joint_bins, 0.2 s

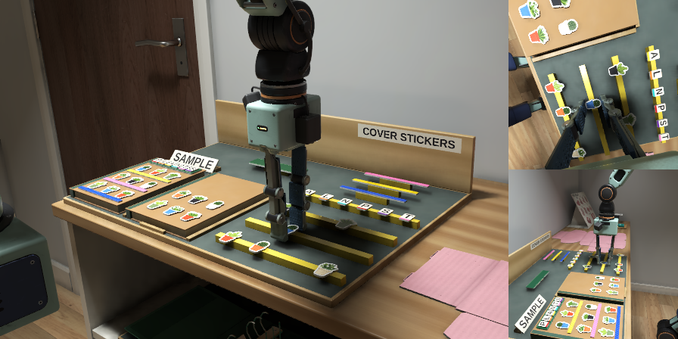R joints 14 35 11 113 -11 33 -91, 478 -39 41, 0 0 -100, 99 10 0, 32. Torso joints 346. Camera -84 -603 400, 63 71 -33, 73 -68 -6

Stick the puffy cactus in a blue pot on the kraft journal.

129 123 130 128 129 133 128 54 128
